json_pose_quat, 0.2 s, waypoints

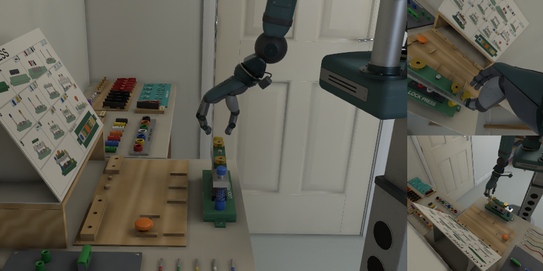R 220 408 143, 0 0 -100, 39 92 0, 33, tips 15 23 124, 24 71 125, 6 71 125. Base. Camera -808 759 558, 89 -27 -37, -28 -96 3
{"arm": {"position": [0.220, 0.408, 0.143], "rotation": [0.001, 0.202, 0.979, 0.001], "gripper": 0.033, "thumb": [0.015, 0.023, 0.124], "index": [0.024, 0.071, 0.125], "middle": [0.006, 0.071, 0.125]}, "base": [0.000, 0.000, 0.000]}

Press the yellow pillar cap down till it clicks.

{"arm": {"position": [0.218, 0.404, 0.142], "thumb": [0.015, 0.022, 0.124]}}
